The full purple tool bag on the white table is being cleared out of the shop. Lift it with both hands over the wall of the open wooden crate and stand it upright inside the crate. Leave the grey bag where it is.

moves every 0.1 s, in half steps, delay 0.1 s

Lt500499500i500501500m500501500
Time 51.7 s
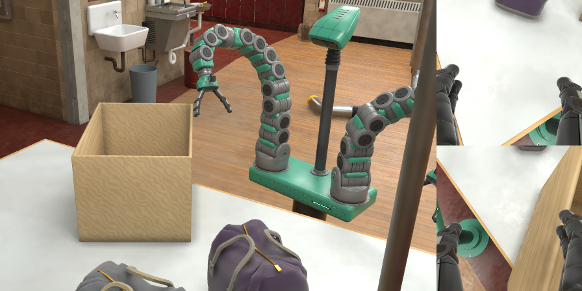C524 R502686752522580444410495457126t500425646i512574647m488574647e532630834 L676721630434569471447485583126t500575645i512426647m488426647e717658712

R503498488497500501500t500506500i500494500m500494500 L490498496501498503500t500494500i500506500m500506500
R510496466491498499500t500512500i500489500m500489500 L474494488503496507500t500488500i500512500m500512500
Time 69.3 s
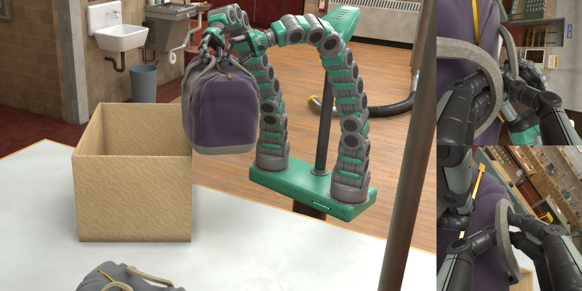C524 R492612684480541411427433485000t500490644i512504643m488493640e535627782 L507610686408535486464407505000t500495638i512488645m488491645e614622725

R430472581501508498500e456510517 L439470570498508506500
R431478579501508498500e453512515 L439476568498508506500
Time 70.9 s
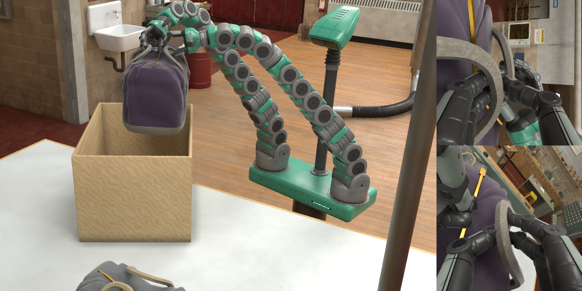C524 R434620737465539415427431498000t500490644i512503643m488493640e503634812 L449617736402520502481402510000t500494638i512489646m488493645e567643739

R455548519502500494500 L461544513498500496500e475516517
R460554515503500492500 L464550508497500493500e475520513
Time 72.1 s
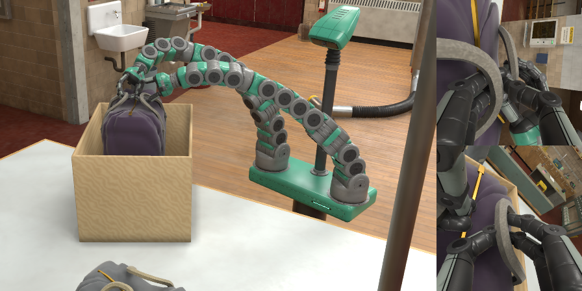C524 R412670739468544416422438497000t500490644i512503643m488493640e493647821 L426667739407536501465407511000t500494638i512489645m488493645e553657743

R482580498 L490578494499500490500
R485576498503498495500 L490574494499500490500
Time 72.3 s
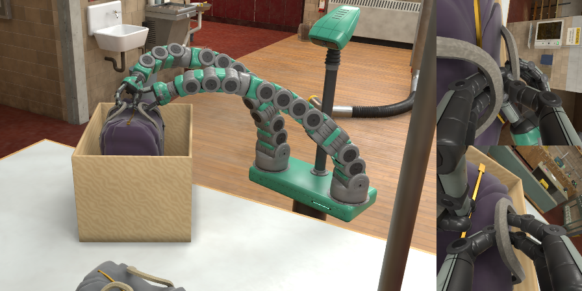C524 R410680738468544416421438498000t500491644i512503643m488493640e491651821 L424678738408539500461408511000t500494638i512490645m488493645e551660744

R485568498 L493566493499500490500
R486568496 L495566492497500489500
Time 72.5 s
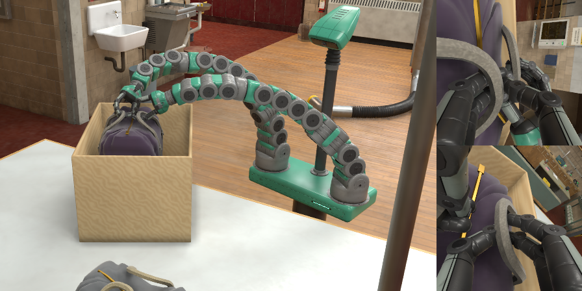C524 R408691738468545416421439497000t500490644i512503643m488493640e488657822 L422689738409542500458410511000t500494638i512490645m488494645e548665743

R489562495 L496560491
R490556496505500496500 L498552492497500493500
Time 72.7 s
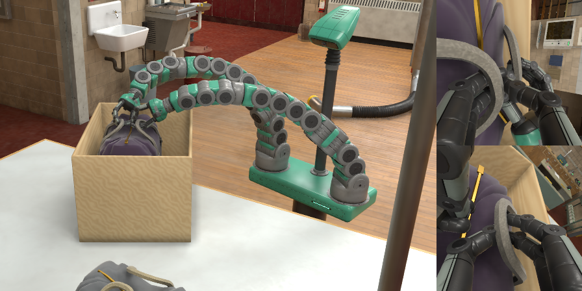C524 R407699737469545416421439497000t500491644i512503643m488493640e486661822 L421697737410544500456411511000t500494638i512490645m488494645e547667743

R491548499 L500544493497500493500
R494542498 L502538494497500493500
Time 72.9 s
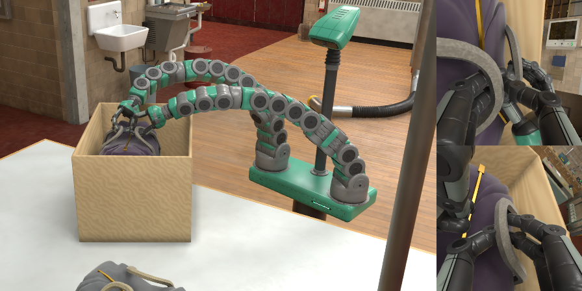C524 R406706736468546417421439497000t500490644i512503643m488493640e484664821 L420704736411546500455412512000t500494638i512490645m488494645e545670743

R496532500 L503528495
R496522502 L504518498
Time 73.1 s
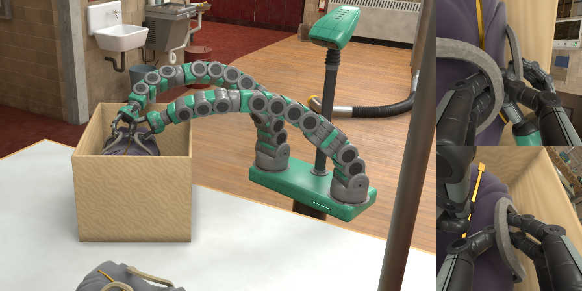C524 R405711736468546417421439497000t500490644i512503643m488493640e483667821 L419709736411547500454412512000t500494638i512490645m488494645e544672743

R496510510 L505508503499500497500
R498510511502498497500 L507506504499500494500t500486490i500522489
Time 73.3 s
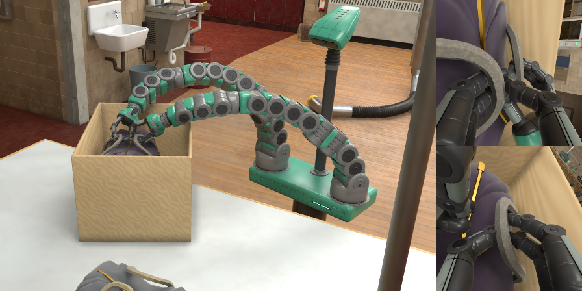C524 R405712737468546417420439497000t500492643i512503643m488493640e483668822 L419710737411546500454412511000t500495638i512493645m488496644e544673743

R499508509i500486492m500490494 L507504504t500484489i500520490
R500506507 L506502502i500519491
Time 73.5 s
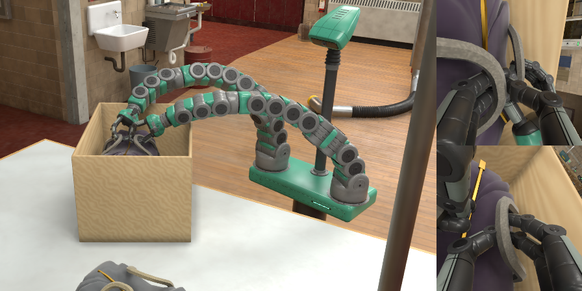C524 R405714738469546417420440497000t500492643i512503643m488493640e482669823 L419712738412548500452413512000t500496639i512494645m488496644e543673744

hold
hold
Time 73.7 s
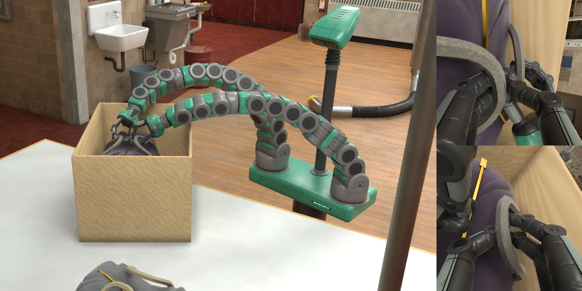C524 R405714738469546417420440497000t500493643i512503643m488493640e482669823 L419712738412548499453413512000t500496639i512494645m488496644e543673744

R499498502 L503490499500500500500i500519490
Lt500483488
Lt500484489i500520489m500520489
R500496500
L504490500500500500500
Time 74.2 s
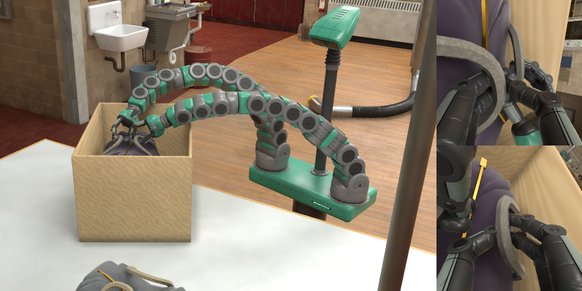C524 R405714738469546417420440497000t500493643i512503642m488493640e482669823 L419712738412547499453412511000t500495639i512493645m488496645e543673745

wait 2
R499496502m500491495 Lt500485489m500520489
Rt500523486i500487493m500492495 Lt500486489i500519490m500519490
R498504499t500511494i500493497m500497498 L501502498t500494495i500509496m500509496
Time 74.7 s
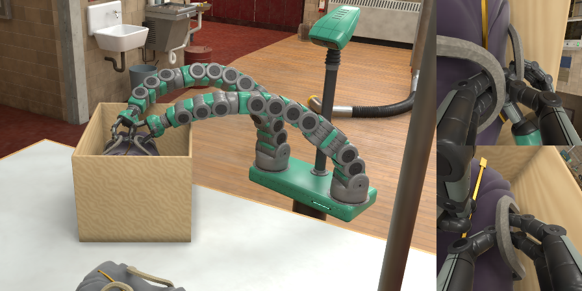C524 R405714738469546417420440497000t500493643i512503642m488494640e482669823 L419712738412547499453412511000t500495639i512493645m488496645e543673745

R497502501t500498500i500500501m500502500 L504504498499500497500t500501500i500499501m500499501
Rt500497500i500501500m500503500 L505504496t500502500i500498501m500498501
